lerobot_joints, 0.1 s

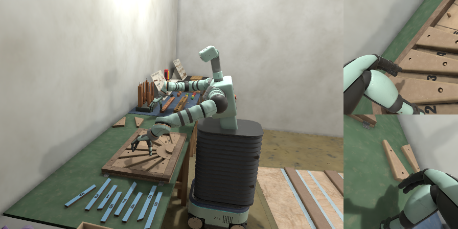R joints 76 49 -53 111 81 -83 58, 540 -50 66, 1 0 -100, 76 65 0, 64, tips 12 1 104, 18 78 105, 3 78 105. L joints 129 125 -138 84 148 -43 -41, 428 628 65, 10 -1 -100, -98 15 -10, 79, tips 14 6 104, 18 -86 105, 3 -86 106. Torso joints 145. Base. Camera 78 1668 638, 18 -93 -32, -98 -21 4
{"right_j1.pos": 75.6, "right_j2.pos": 49.3, "right_j3.pos": -53.0, "right_j4.pos": 111.1, "right_j5.pos": 81.1, "right_j6.pos": -82.6, "right_j7.pos": 58.4, "right_grip.pos": 80, "right_thumb_x.pos": 12.4, "right_thumb_y.pos": 0.8, "right_thumb_z.pos": 104.5, "right_index_x.pos": 17.9, "right_index_y.pos": 77.7, "right_index_z.pos": 105.4, "right_middle_x.pos": 3.4, "right_middle_y.pos": 77.5, "right_middle_z.pos": 105.0, "left_j1.pos": 128.9, "left_j2.pos": 125.1, "left_j3.pos": -137.9, "left_j4.pos": 84.0, "left_j5.pos": 147.5, "left_j6.pos": -43.1, "left_j7.pos": -41.1, "left_grip.pos": 98, "left_thumb_x.pos": 14.0, "left_thumb_y.pos": 5.7, "left_thumb_z.pos": 104.4, "left_index_x.pos": 17.6, "left_index_y.pos": -85.5, "left_index_z.pos": 105.4, "left_middle_x.pos": 3.1, "left_middle_y.pos": -86.0, "left_middle_z.pos": 105.6, "t1.pos": 145.1, "forward.pos": 0.0, "left.pos": 0.0, "turn_left.pos": 0.0}

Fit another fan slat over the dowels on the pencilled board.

{"right_j1.pos": 75.6, "right_j2.pos": 49.2, "right_j3.pos": -53.1, "right_j4.pos": 111.1, "right_j5.pos": 81.0, "right_j6.pos": -82.7, "right_j7.pos": 58.4, "right_grip.pos": 79, "right_thumb_x.pos": 12.2, "right_thumb_y.pos": 1.1, "right_thumb_z.pos": 104.5, "right_index_x.pos": 18.0, "right_index_y.pos": 78.4, "right_index_z.pos": 105.4, "right_middle_x.pos": 3.4, "right_middle_y.pos": 78.2, "right_middle_z.pos": 105.0, "left_j1.pos": 127.2, "left_j2.pos": 115.7, "left_j3.pos": -139.5, "left_j4.pos": 85.8, "left_j5.pos": 145.2, "left_j6.pos": -33.9, "left_j7.pos": -34.3, "left_grip.pos": 100, "left_thumb_x.pos": 13.0, "left_thumb_y.pos": 9.0, "left_thumb_z.pos": 103.9, "left_index_x.pos": 17.6, "left_index_y.pos": -88.0, "left_index_z.pos": 104.7, "left_middle_x.pos": 3.2, "left_middle_y.pos": -88.3, "left_middle_z.pos": 105.4, "t1.pos": 145.2, "forward.pos": 0.1, "left.pos": -0.1, "turn_left.pos": 0.0}
